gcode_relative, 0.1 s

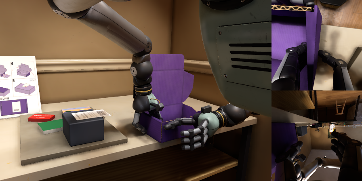R 403 -38 60, 5 98 -17, -100 4 -3, 81, tips 0 -50 145, 23 49 146, 0 49 147, -23 49 146. L 551 -11 17, 5 -15 -99, -11 98 -15, 9, tips 0 12 142, 23 -13 145, 0 -15 146, -23 -14 145. Base. Camera -108 340 321, 89 -41 -20, -41 -91 2

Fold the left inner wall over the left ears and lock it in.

T1 G91 G1 X1.2 Y0.1 Z-0.2 A0.0 B0.0 C0.0 S82.3
T2 G91 G1 X0.0 Y0.0 Z0.0 A0.0 B0.0 C0.0 S8.1
